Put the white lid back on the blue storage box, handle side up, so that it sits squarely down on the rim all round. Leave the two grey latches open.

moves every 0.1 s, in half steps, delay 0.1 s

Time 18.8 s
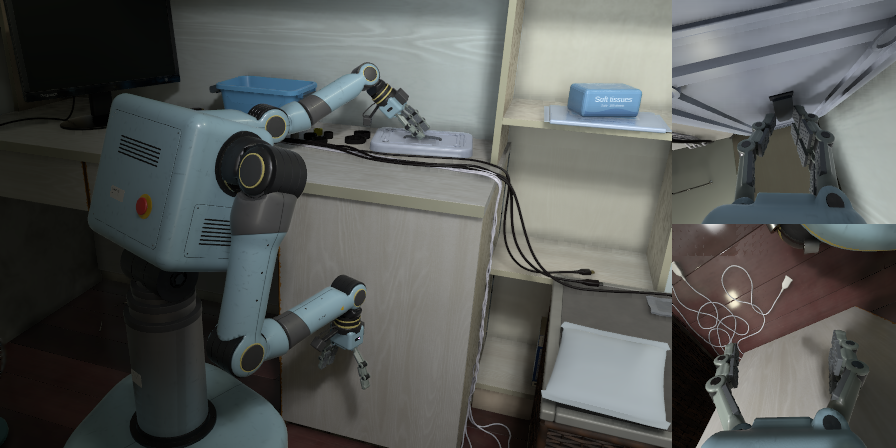C522 R509731571499600499427500568104e455673514 L563611699574568500525472593022e458597658

L497472499
L491454496
L484446491
L473446483500506500500
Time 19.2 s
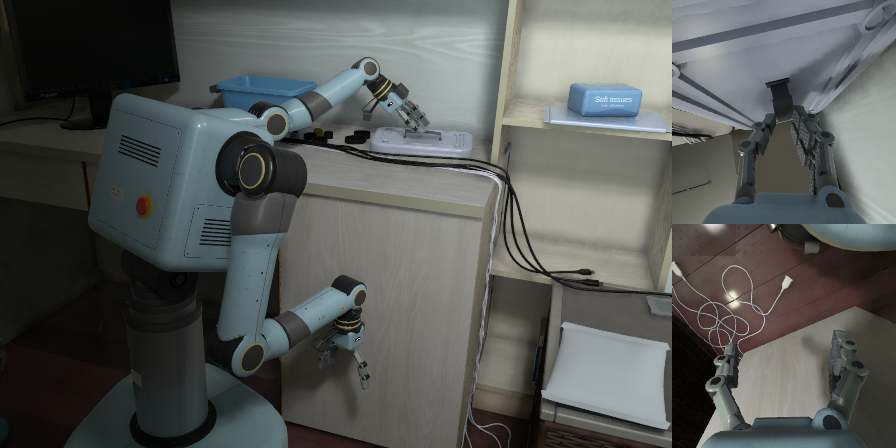C522 R509731571499600499427500568104e455673514 L563606699574568501524472593022e458595658

L465452476500510500500
L465464478500508500500
L473476483500506500500
L485488490
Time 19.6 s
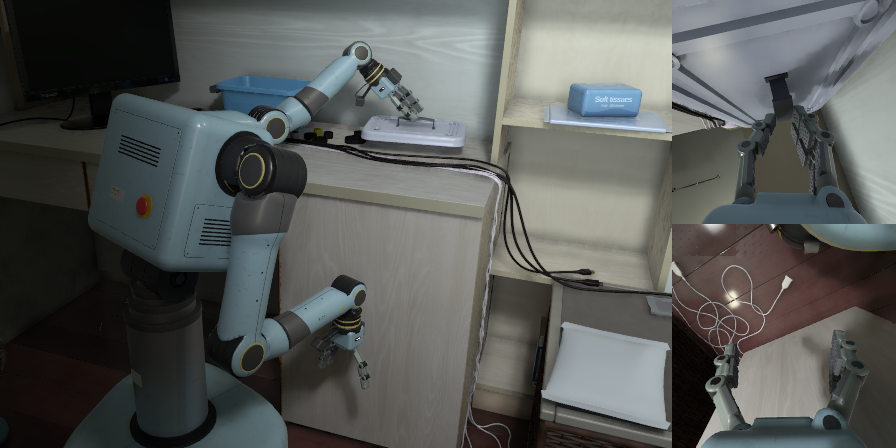C522 R509731571499600499427500568104e455673515 L556597695573568499528471591022e458599658

hold
hold
hold
R500498500 L499496498
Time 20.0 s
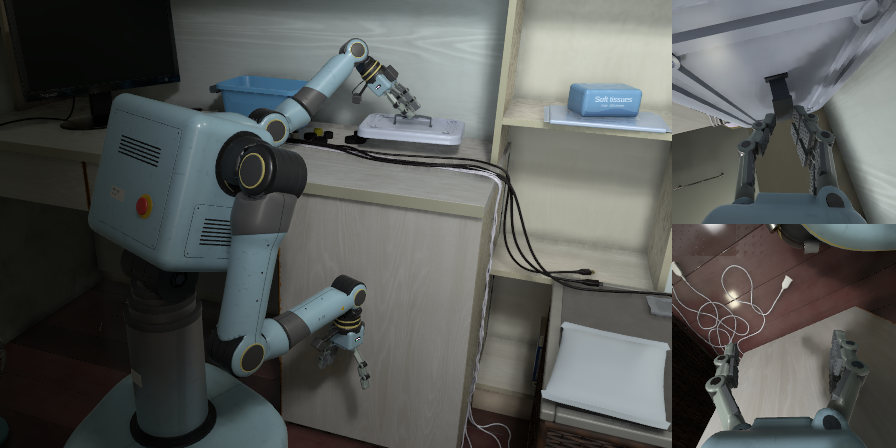C522 R509731571499600499427500568104e455673515 L555595693573568497530471591022e458600658

R501488502502500499500e500492500 L498484496e497490499
R502472504e500478500 L496466497501500497500e494466497
R501456502e500462500 L496448497e489442497
R500446500e500456500 L496442497e488428495
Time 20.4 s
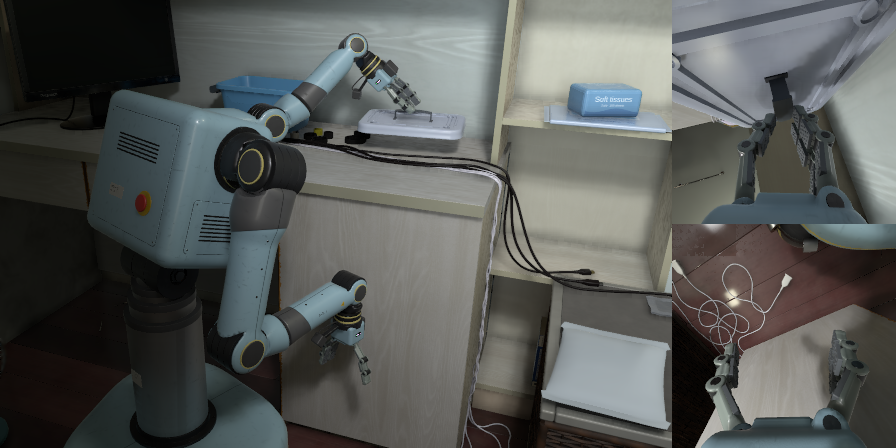C522 R510727572500600500427500568104e455671515 L554590693574567497530471591022e457597657

R499442498500500500500e500458500 L499442498e488424495
R499450498e500460500 L498448501e489430497
R499460498e500460500 L498458501e488438495
R499460498e500460500 L500462500500500500500e490438494
